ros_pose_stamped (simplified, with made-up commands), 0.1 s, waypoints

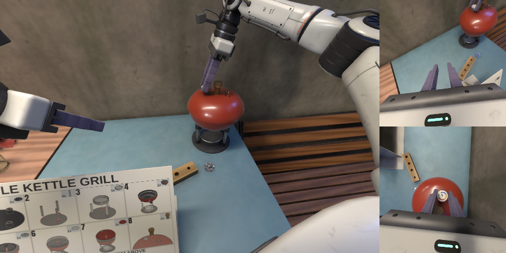R 592 -329 269, 12 25 -96, 90 -43 0, 35. L 506 45 285, 47 -47 -74, -71 -71 0, 30. Base. Head -27 40. Camera 143 -38 517, 68 -35 -64, -45 -89 0
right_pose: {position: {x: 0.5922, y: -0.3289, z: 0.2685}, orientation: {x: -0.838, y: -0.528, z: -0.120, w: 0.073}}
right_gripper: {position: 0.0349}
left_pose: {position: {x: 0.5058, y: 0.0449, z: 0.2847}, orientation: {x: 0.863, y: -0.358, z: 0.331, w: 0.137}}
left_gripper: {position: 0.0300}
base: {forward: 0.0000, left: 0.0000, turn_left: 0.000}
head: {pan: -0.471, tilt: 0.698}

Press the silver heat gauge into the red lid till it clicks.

right_pose: {position: {x: 0.5929, y: -0.3279, z: 0.2472}, orientation: {x: -0.837, y: -0.529, z: -0.119, w: 0.074}}
right_gripper: {position: 0.0256}
left_pose: {position: {x: 0.5076, y: 0.0442, z: 0.2832}, orientation: {x: 0.863, y: -0.357, z: 0.329, w: 0.137}}
base: {forward: -0.0010, left: 0.0000, turn_left: 0.000}
head: {pan: -0.473, tilt: 0.698}
